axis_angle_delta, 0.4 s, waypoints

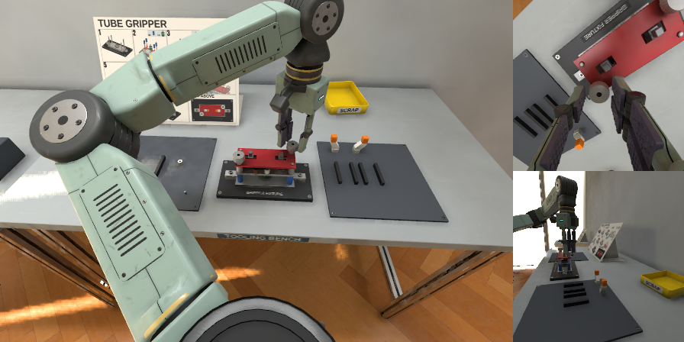R 652 -78 974, 0 0 -100, 61 79 0, 33. Base. Camera 236 1 1320, 68 1 -73, 1 -100 0

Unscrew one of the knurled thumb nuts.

position: 0.0 0.0 0.0; rotation: 0.00 0.00 1.00 30.6; gripper: 1.9
